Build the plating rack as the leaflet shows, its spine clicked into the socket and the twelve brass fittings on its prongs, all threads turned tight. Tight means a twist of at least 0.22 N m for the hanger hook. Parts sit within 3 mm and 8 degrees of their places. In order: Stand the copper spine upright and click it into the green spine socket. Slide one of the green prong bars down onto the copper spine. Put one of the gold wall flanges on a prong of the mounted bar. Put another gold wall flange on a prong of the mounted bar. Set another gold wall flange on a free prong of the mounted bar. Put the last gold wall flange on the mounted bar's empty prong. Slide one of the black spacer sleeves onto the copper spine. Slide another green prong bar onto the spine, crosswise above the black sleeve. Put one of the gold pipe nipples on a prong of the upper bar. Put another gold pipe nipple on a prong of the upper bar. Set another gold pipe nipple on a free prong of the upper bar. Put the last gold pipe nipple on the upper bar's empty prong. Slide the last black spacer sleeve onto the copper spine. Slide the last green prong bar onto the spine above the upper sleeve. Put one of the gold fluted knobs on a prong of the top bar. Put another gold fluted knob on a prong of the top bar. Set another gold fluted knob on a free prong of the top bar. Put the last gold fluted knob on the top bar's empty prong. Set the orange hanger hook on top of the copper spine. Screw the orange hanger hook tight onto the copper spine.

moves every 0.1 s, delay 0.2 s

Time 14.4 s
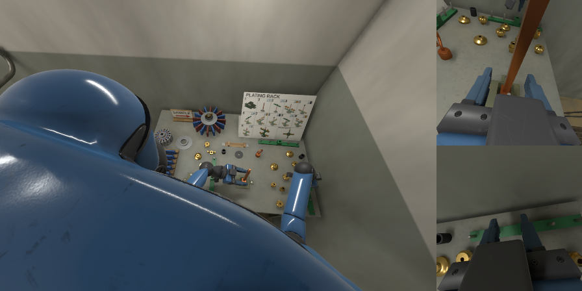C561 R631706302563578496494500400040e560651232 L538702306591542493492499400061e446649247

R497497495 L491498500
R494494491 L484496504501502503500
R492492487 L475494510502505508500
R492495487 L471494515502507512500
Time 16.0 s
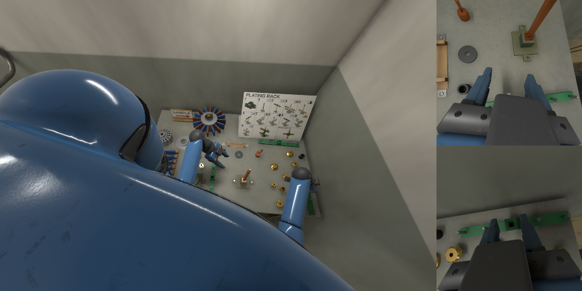C561 R628706295563577496494500400040e557653225 L509696327559578479467499406061e459653261

R500516500
R500530500500500501500
R500527500
R500517500
R500509500
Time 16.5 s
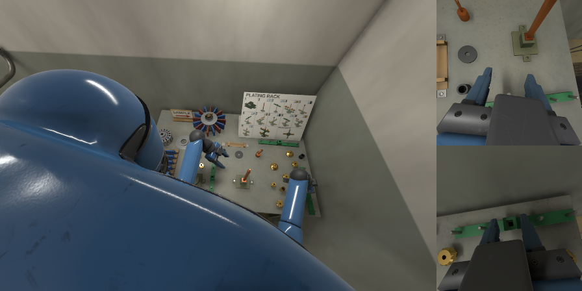C561 R628713295563578496494500400040e558653227 L509696327559578479467500406061e460653261

hold
hold
hold
R500499500500500500475
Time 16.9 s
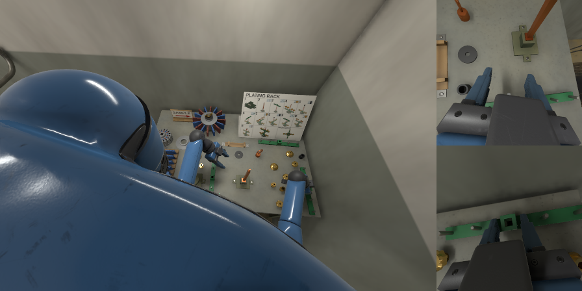C561 R628717295563578496494500400040e558652228 L509696327559578479467500406061e459653261

hold
R500500500
hold
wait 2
R500498500
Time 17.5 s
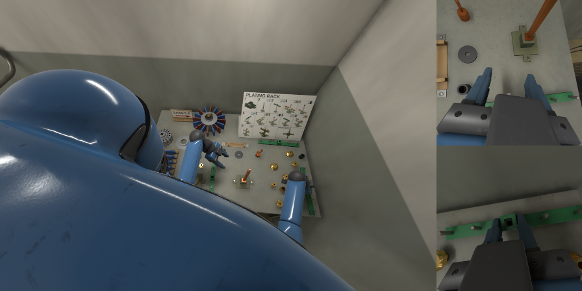C561 R628717295563578496494500400026e558652227 L509696327559578479467499406061e459653261

R499493500
R499485500500499500500
R497473501500497500500
R494461501500493499500
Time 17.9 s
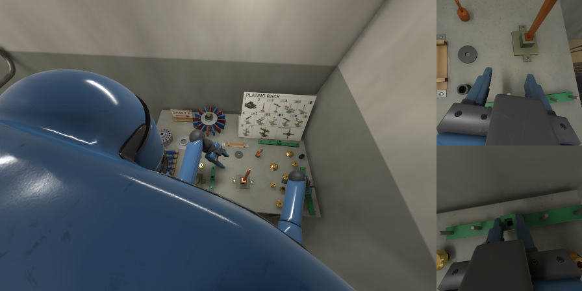C561 R627716295563578496494500400026e557653226 L509696327559578479467499406061e459653261

R488455502500488499500
R483454503500484500500
R477457504500483500500
R472462505500483499500
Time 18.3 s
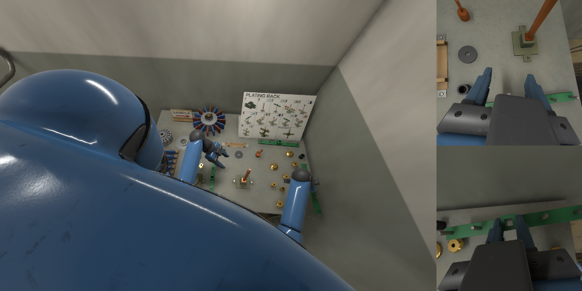C561 R624699296563578505508500400026e554654219 L509696327559578479467499406061e459653261

R468469506500482499500
R466473506500482500500
R464477505500482500500
R463480505500482500500
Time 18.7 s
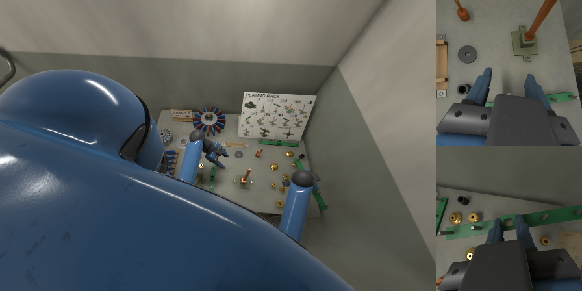C561 R611683298559578522535500406026e550654211 L509696327559578479467499406061e459653261

R462482506500482500500
R461482506500482500500
R462483505500482500500
R462483505500482500500
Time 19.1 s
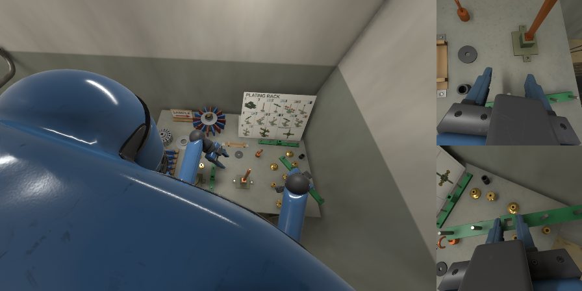C561 R597675300552578535556500417026e549654205 L509696327559578479467499406061e459653261

R461483506500482500500
R460483505500482500500
R460483505500481500500
R459482505500481500500
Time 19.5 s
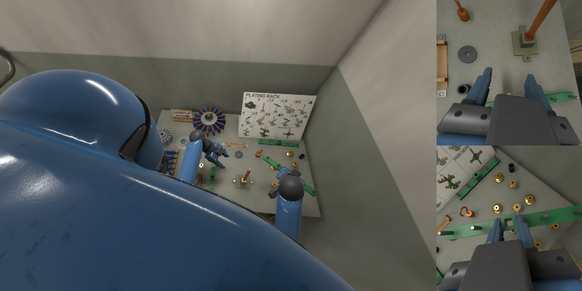C561 R580668302541578548576500435026e550653201 L509696327559578479467499406061e459653261

R458481505501482500500
R457481505501482501500
R455482505500482501500
R453484505500482500500
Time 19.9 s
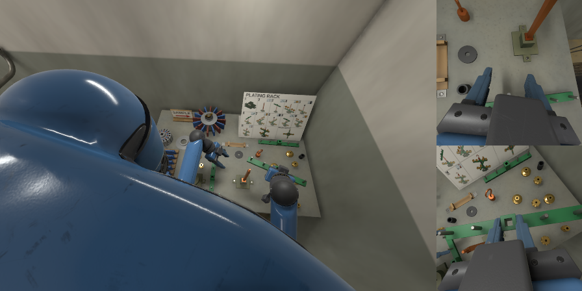C561 R560659304525577559592499462026e552653201 L509696327559578479467499406061e459653261

R455491505500484500500
R462499504500487500500
R475507502500491501500
R487512501500495501500
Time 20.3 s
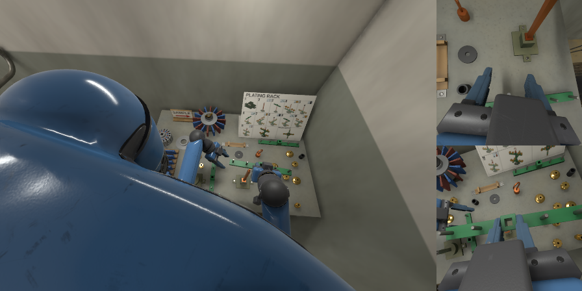C561 R541653306509577563599499486026e553654206 L509696327559578479467499406061e459653261

R495510500
R499506500500499500500
R500505500
R500504500
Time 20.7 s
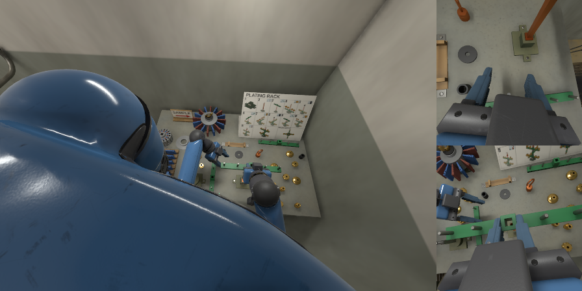C561 R535658306505578563600500493026e553654204 L509696327559578479467500406061e459653261

hold
hold
hold
R500504499
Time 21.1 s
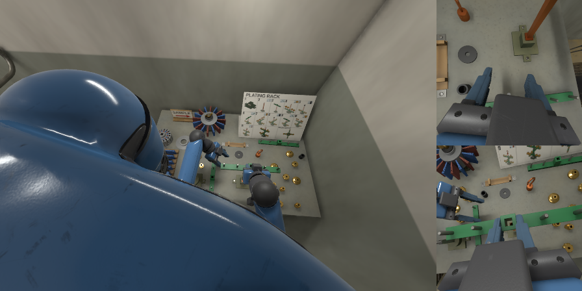C561 R536659306504578563600500493026e554654203 L509696327559578479467499406061e459653261

R500509499500501500500
R500512499
R500513500
R500514499
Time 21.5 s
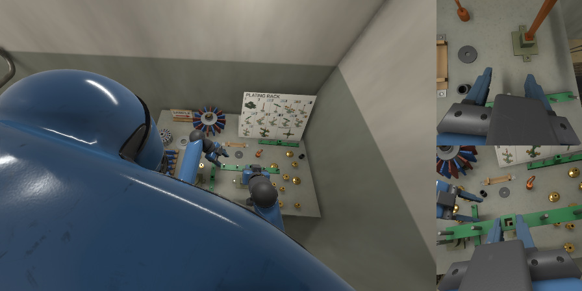C561 R535662306505578563600500492026e554653202 L509696327559578479467499406061e459653261

R500517499
R499526500
R499536500
R499539499
